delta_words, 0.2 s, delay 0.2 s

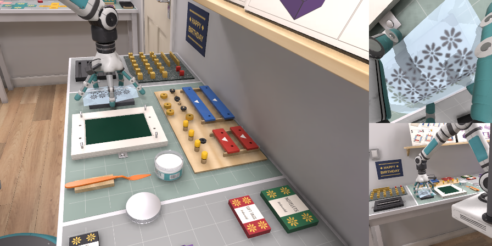R -234 440 847, 0 100 0, -31 0 95, 133, tips 0 -76 147, 106 -35 135, 44 60 147, -44 60 147, -108 -35 134. Base. Camera 462, 3 55 84, 100 -6 0

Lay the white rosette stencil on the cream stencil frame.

R right 12 up 24 near 36 cw 1 close 2t500501500i504498496m499499500r501499500l497499498
